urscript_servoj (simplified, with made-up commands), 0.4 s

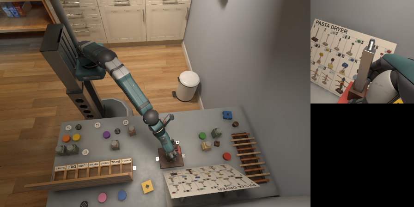R joints 57 57 58 17 41, 530 -657 224, 49 -3 -87, 2 -100 5, 41, tips 15 19 125, 21 75 126, 4 75 126. Torso joints 696. Base. Camera 364 -888 1115, 9 50 -86, 99 -13 3
servoj([0.9914, 1.0019, 1.0092, 0.2892, 0.7204])
rq_move(145)
set_thumb([0.015, 0.019, 0.125])
set_index([0.021, 0.075, 0.126])
set_middle([0.004, 0.075, 0.126])
set_torso([0.696])
set_base([0.000, 0.000, 0.0000])

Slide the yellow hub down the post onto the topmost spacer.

servoj([1.0195, 0.8995, 1.1078, 0.2930, 0.7164])
rq_move(146)
set_base([0.000, 0.000, -0.0001])
